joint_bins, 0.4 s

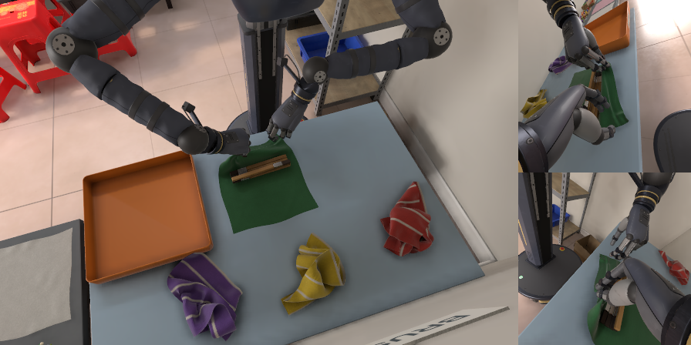R joints 61 64 -97 106 112 -52 -72, 344 -219 70, -17 0 -98, -14 99 3, 0, tips 15 39 125, 24 49 125, 7 50 127, -10 43 56, -22 42 51. L joints 51 24 -97 116 28 -56 45, 317 -71 64, -9 -2 -100, -51 86 3, 36, tips 15 -22 124, 24 -72 125, 6 -72 125, -10 -40 66, -22 -39 60. Torso joints 766. Base. Camera 829 -262 847, -44 10 -89, 28 96 -3

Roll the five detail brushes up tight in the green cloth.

128 128 128 128 128 128 128 0 128 128 128 128 128 128 128 128 128 128 128 128 128 128 128 101 120 132 140 72 76 183 94 128 128 128 128 128 128 128 128 128 128 128 128 128 128 128 129 128 128 128
